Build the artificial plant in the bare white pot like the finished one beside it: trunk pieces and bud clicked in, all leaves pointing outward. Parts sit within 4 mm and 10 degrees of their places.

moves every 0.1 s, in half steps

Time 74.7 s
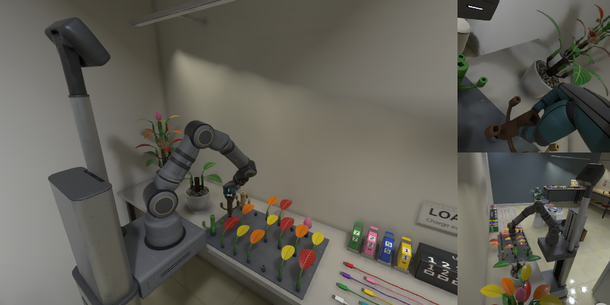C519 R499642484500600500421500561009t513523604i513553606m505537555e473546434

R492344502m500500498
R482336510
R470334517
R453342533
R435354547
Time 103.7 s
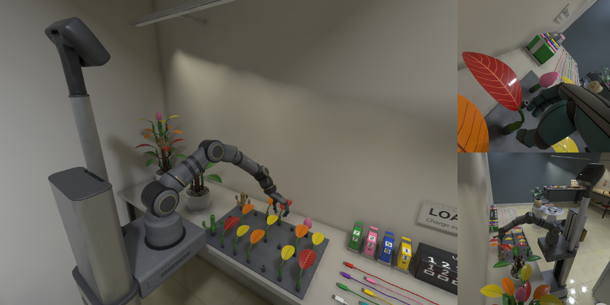C519 R561658474500600500579500439030t513518604i520561605m506560605e482569453

hold
hold
R500500500
R498500501
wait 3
R500508500t500502500i500497500m500498500
R500518500t500504500i500495500m500495500
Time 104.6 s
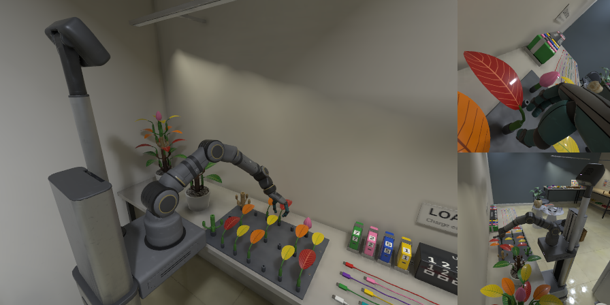C519 R561659474500600500579500439029t513518604i520560605m506560605e482569453

R500528500i500495500
R500530500t500504500i500495500m500495500
R500528500t500503500i500495500m500495500
R500522500t500503500i500495500m500495500
R500514500t500503500i500495500m500495500
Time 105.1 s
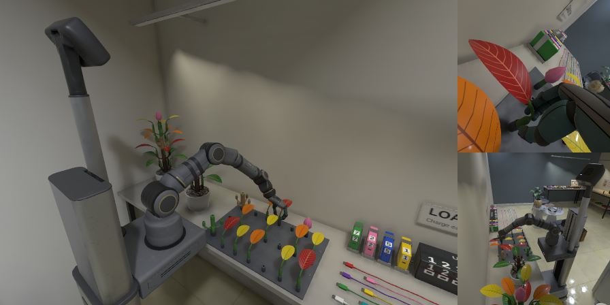C519 R560664474500600500579500439016t513524604i520552605m506552605e483572454

Rt500503500i500495500m500495500
Rt500504500i500494500m500495500
Rt500504500i500494500m500495500
R500500500t500504500i500500499m500495500
Rt500501500i499499499m500499500
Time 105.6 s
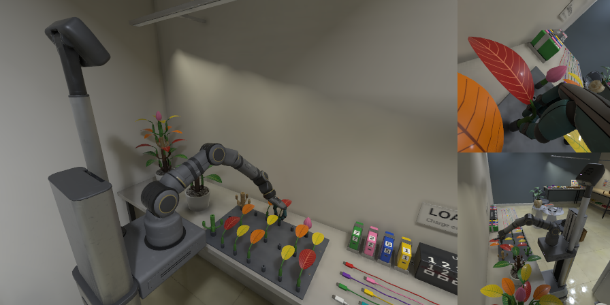C519 R561665474500600500579500439007t513528604i521547606m506546606e483573455

Rt500504499i499495499m499498499
Ri499494499m499498498
hold
hold
R500490500
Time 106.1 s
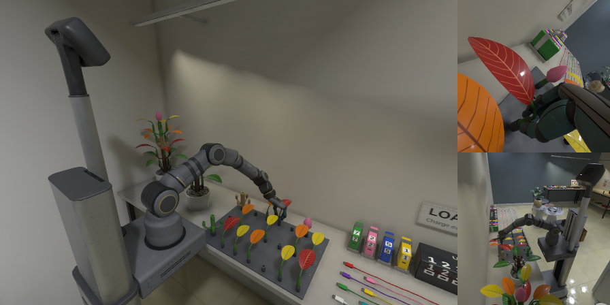C519 R561665474500600500579500439005t513528604i520546606m505546605e483573455

R500478500
R500464500
R498450501500496500500t500504498
R488424502500486500500t500505498
R473400502500474500500
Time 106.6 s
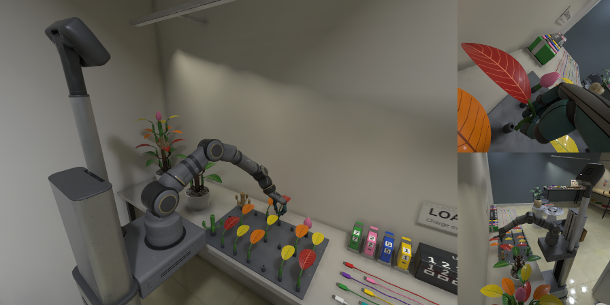C519 R560656474500600500581500442005t512528604i520546606m505546605e481568453

R447384505500460500500t501505499
R421382509501450502500
R400390515501440502500m500498499
R387400519501434502500t501506498
R378412524498428501500
